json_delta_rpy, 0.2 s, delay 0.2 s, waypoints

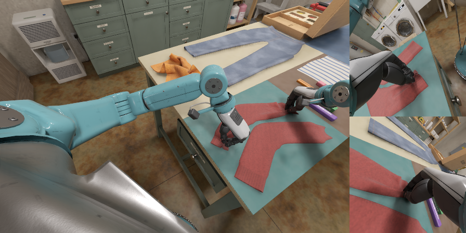R 708 -104 835, 0 0 -100, 91 42 0, 0, tips 12 44 121, 17 55 124, 4 55 124. L 443 33 836, 1 0 -100, 1 100 0, 0, tips 15 -38 126, 21 -51 126, 3 -47 124. Base. Camera 155 43 1285, 49 34 -80, 58 -82 0

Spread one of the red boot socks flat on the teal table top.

{"right": {"position": {"x": -0.3, "y": -1.4, "z": 2.0}, "rotation": {"roll": -0.1, "pitch": 0.1, "yaw": 0.0}, "thumb": {"thumb_x": 6.8, "thumb_y": 21.8, "thumb_z": -11.0}, "index": {"index_x": 2.0, "index_y": -18.0, "index_z": -8.1}, "middle": {"middle_x": 1.2, "middle_y": -6.7, "middle_z": -3.3}}, "left": {"position": {"x": -0.1, "y": 0.0, "z": 1.0}, "rotation": {"roll": 0.1, "pitch": 0.3, "yaw": 0.6}, "thumb": {"thumb_x": 4.1, "thumb_y": -36.1, "thumb_z": -17.1}, "index": {"index_x": -2.9, "index_y": 22.7, "index_z": -11.0}, "middle": {"middle_x": 1.9, "middle_y": 8.3, "middle_z": -4.7}}, "base": {"forward": -0.2, "left": -0.5, "turn_left": 0.0}}
